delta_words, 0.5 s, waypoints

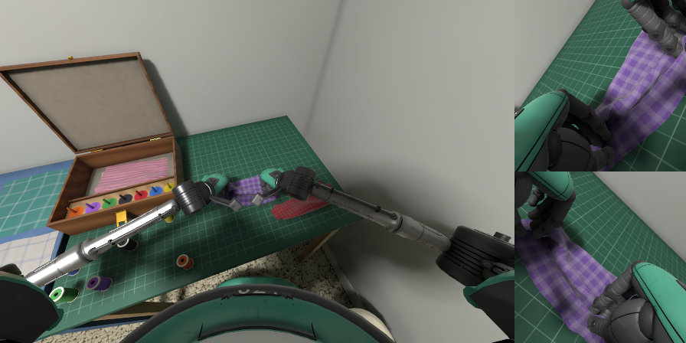R 34 515 308, -3 100 2, -45 -3 89, 0, tips 15 38 125, 21 52 126, 4 50 125, -12 47 122, -28 49 109. L -119 529 302, -2 100 7, -22 6 -97, 8, tips 15 -35 124, 21 -58 125, 4 -59 125, -12 -59 122, -27 -61 109. Base. Head 0 48. Camera 549, 0 79 61, 100 0 0

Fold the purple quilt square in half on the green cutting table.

R right 0t501511497i500494497m500499499r500500500l500500500 L down 4 open 1t500501501i500500500m500500500r500500500l500500500
